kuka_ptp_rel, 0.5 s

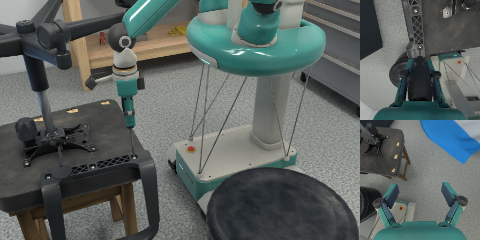R joints 19 2 137 104 5 40, 458 -298 907, 65 12 -75, 19 -98 1, 96. L joints 14 53 72 -25 52 169, 586 338 737, 0 1 -100, -20 -98 -1, 29. Torso joints 462. Camera 794 1208 1284, -32 -78 -53, -92 39 -1

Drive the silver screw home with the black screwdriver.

R: PTP_REL {A1 -0.09, A2 0.06, A3 -0.06, A4 0.06, A5 -0.09, A6 0.00}
L: PTP_REL {A1 0.41, A2 0.64, A3 0.13, A4 -0.22, A5 -0.92, A6 -40.91}
L: GRIP(0.0)
